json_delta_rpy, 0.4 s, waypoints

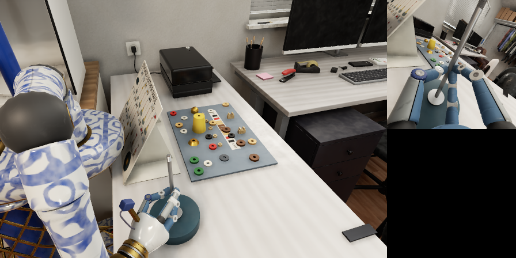R 339 -264 120, 67 74 3, 74 -66 -10, 3, tips 0 -16 146, 10 2 147, 1 2 142. Base. Camera 284 -670 607, 21 79 -57, 96 -27 -1

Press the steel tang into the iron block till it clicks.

{"arm": {"position": {"x": 0.6, "y": 0.1, "z": -8.5}, "rotation": {"roll": -0.4, "pitch": 0.2, "yaw": -0.1}, "grip": 0.21, "thumb": {"thumb_x": 0.0, "thumb_y": 29.1, "thumb_z": -18.1}, "index": {"index_x": -35.9, "index_y": -17.0, "index_z": -32.8}, "middle": {"middle_x": 23.0, "middle_y": -16.0, "middle_z": -22.4}}, "base": {"forward": 0.1, "left": 0.1, "turn_left": 0.0}}
